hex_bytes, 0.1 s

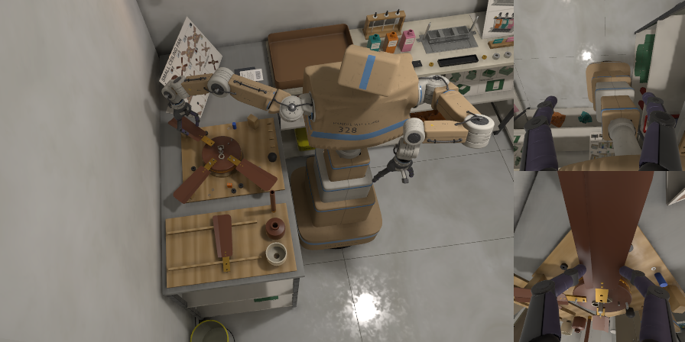R -417 1630 1066, 17 96 -24, 63 8 77, 50, tips 0 -28 146, 0 39 146. L 448 1533 737, 0 100 0, -99 0 -12, 126, tips 0 75 146, 0 -74 147. Base. Camera 1754, -6 89 45, 100 7 0

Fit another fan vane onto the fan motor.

808804814800800800B83800800800800800800800800800800800800000800800800800800800800800800
